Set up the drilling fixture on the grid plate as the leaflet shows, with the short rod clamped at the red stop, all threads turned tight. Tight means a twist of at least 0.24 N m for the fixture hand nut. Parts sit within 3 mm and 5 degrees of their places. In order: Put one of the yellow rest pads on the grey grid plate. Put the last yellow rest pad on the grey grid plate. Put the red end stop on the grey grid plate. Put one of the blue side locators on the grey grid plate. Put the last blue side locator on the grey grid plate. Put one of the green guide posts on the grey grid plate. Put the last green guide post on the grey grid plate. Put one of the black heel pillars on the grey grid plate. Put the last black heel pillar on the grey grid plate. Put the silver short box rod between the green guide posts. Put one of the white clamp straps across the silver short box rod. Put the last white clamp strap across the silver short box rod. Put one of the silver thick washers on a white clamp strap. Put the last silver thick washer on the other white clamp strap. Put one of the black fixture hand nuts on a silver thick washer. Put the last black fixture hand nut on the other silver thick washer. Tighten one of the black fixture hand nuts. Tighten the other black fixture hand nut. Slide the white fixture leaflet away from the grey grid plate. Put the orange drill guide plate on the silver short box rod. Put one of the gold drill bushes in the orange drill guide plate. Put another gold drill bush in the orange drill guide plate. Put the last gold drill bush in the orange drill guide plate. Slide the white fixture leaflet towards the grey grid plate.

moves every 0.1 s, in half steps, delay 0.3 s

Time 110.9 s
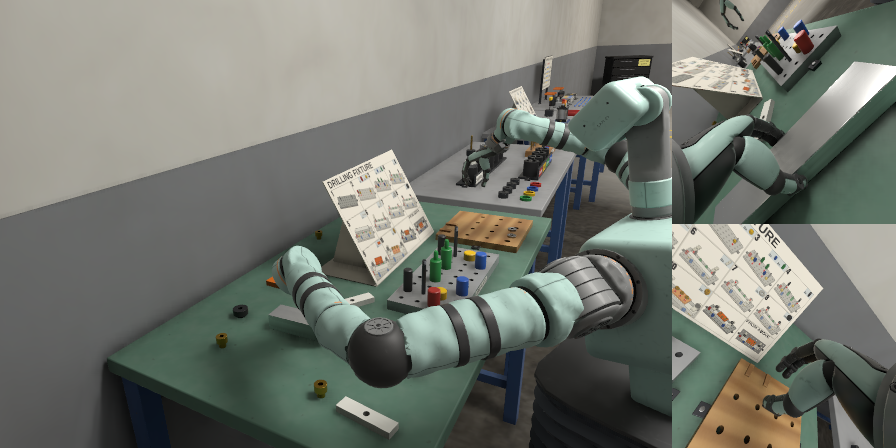C521 R598598595500600500428500569034t513516604i520563606m506563605e685574561 L492640471500600500455500411043t513488604i520432605m505432605e513597386

L503464499500494500500
L506438501500486500500
L514414507500478500500
L524404515500470500500
L536412521500464500500
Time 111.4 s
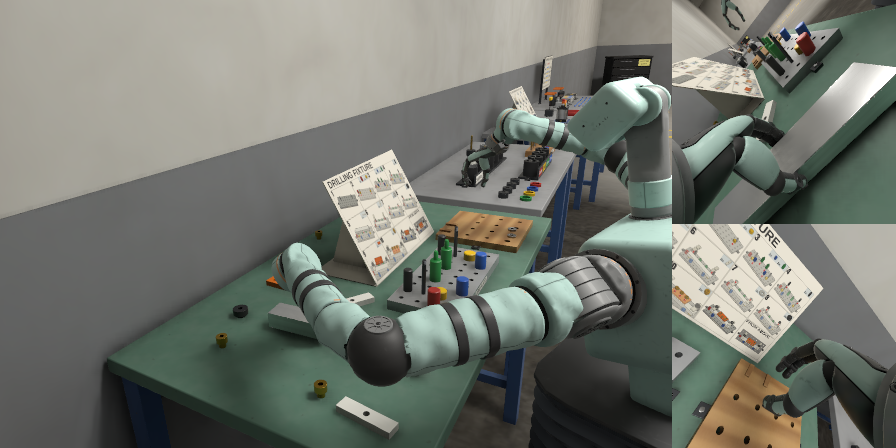C521 R598598595500600499428501569034t513516604i520563606m506563605e685574561 L492639471500600500455500411043t513488604i519432605m504432605e513595386

L548424529500464500500
L562440541500464500500
L573454550503464499500
L580468555503466499500
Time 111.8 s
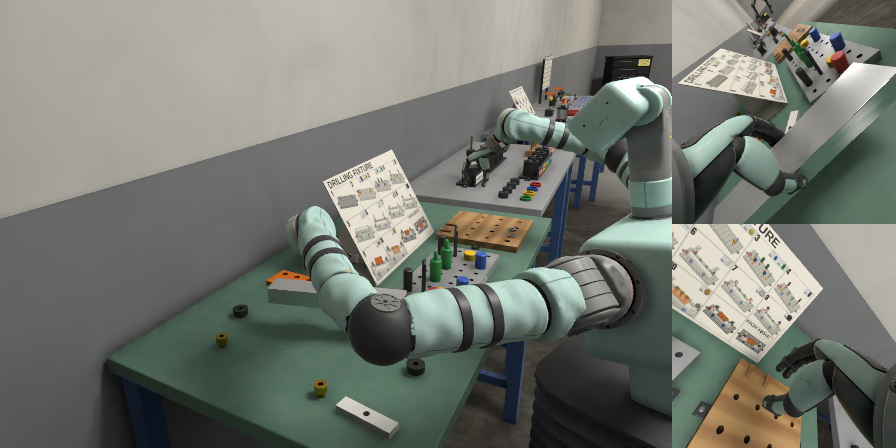C521 R598598595500600500428500569034t513516604i520563606m506563605e685574561 L497619474500600499477499403043t513488604i519432605m504432605e514585384

L585480558501468498500
L587488559501470498500
L587490559501470498500
L584492555500468500500
